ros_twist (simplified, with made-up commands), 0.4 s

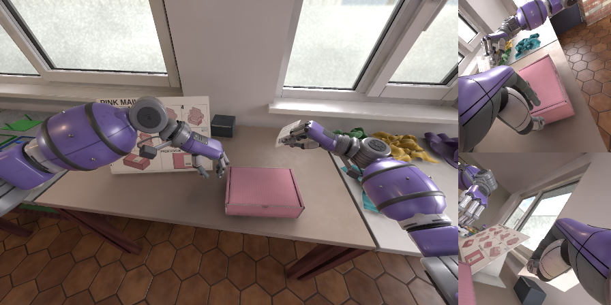R 594 -144 982, 31 75 -58, 21 54 82, 0, tips 15 42 122, 17 50 125, 6 45 62, -10 43 56. L 449 84 960, -2 -6 -100, -23 97 -5, 21, tips 15 -29 124, 21 -64 126, 4 -64 125, -12 -65 122. Base. Head 6 43. Camera 173 8 1306, 73 7 -68, 10 -100 0

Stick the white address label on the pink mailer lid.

right_twist: {linear: {x: -0.171, y: 0.071, z: 0.002}, angular: {x: 0.01, y: 0.00, z: 0.42}}
right_gripper: {position: 0.000}
right_thumb: {thumb_x: 0.000, thumb_y: 0.000, thumb_z: 0.000}
right_index: {index_x: 0.000, index_y: 0.000, index_z: 0.000}
right_middle: {middle_x: 0.000, middle_y: 0.000, middle_z: 0.000}
right_ring: {ring_x: 0.000, ring_y: 0.000, ring_z: 0.000}
left_twist: {linear: {x: 0.128, y: -0.144, z: -0.044}, angular: {x: 0.07, y: 0.07, z: -0.32}}
left_gripper: {position: 0.021}
left_thumb: {thumb_x: 0.000, thumb_y: 0.000, thumb_z: 0.000}
left_index: {index_x: 0.000, index_y: 0.000, index_z: 0.000}
left_middle: {middle_x: 0.000, middle_y: 0.000, middle_z: 0.000}
left_ring: {ring_x: 0.000, ring_y: 0.000, ring_z: 0.000}
cmd_vel: {linear: {x: 0.000, y: 0.000}, angular: {z: 0.000}}
head: {pan: 0.00, tilt: 0.00}
